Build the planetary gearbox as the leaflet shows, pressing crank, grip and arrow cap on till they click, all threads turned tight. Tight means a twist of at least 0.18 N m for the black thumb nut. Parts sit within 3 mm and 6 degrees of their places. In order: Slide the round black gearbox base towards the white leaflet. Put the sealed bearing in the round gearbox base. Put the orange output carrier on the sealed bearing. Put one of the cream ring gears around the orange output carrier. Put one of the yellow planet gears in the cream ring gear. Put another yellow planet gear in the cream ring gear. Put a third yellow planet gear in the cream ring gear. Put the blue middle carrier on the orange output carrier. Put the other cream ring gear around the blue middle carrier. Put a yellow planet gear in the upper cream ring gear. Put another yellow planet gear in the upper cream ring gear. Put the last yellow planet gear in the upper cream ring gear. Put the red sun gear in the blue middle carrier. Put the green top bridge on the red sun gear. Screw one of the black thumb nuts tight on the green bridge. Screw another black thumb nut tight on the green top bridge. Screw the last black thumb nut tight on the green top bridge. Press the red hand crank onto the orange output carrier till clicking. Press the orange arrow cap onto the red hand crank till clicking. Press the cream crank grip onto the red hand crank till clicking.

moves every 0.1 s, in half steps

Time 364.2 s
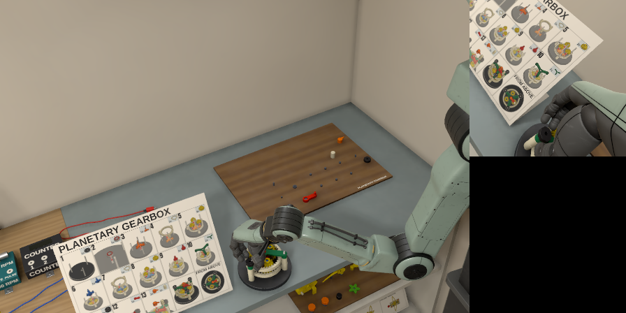C540 R487787489499600501432498573034t519530648i531583649m508582649r487548577e590766469

hold
hold
R500498503498490499500t500500501
R501498506498476499500
R500500503500464500500
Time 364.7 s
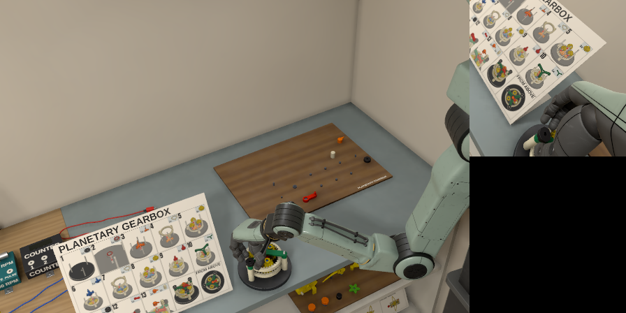C540 R487787490500600501426499567034t519530649i531582650m508582649r487548579e591767469

R502500501500456500500
R502498501500454500500
R500500500500456500500
R500500500500462500500
R499498502499470502500
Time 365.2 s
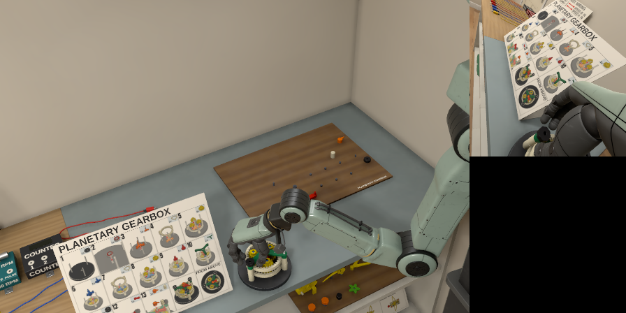C540 R487787490500600501405500532033t519530649i531582650m508582649r487548579e594767471

R502500501499484502500
R500500500
R500500500500500500500
hold
Rt500503500i500498500m500499501
Rt500506500i500495500m500496501
